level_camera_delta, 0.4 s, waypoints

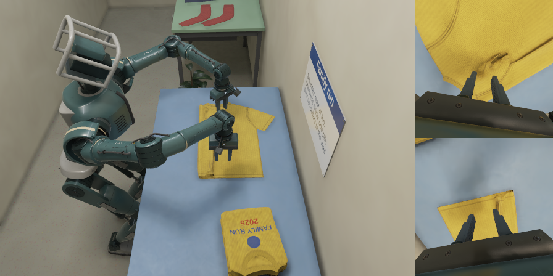R 35 1009 855, -1 100 0, -100 -1 1, 40. L 41 1042 1198, 0 100 0, -78 0 -63, 33. Base. Camera 1906, -2 72 69, 100 3 0

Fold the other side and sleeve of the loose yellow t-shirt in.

R509503500 L480520499500463500496 B500500500
